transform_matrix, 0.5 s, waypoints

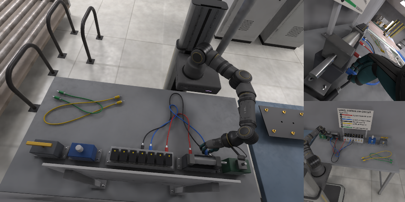R 592 33 52, 17 -1 -99, -7 -100 -1, 10, tips 11 28 104, 20 50 105, 4 51 104. Base. Camera 806 -312 825, -52 6 -85, -7 99 11
matrix: 0.983 -0.075 0.169 0.592 -0.074 -0.997 -0.007 0.033 0.169 -0.006 -0.986 0.052; gripper: 0.010; thumb: 0.011 0.028 0.104; index: 0.020 0.050 0.105; middle: 0.004 0.051 0.104
base: 0.000 0.000 0.000

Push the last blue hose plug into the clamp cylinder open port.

matrix: 0.983 -0.074 0.168 0.599 -0.074 -0.997 -0.007 0.033 0.168 -0.006 -0.986 0.052; gripper: 0.000; thumb: 0.017 0.046 0.098; index: 0.018 0.042 0.102; middle: 0.005 0.042 0.100
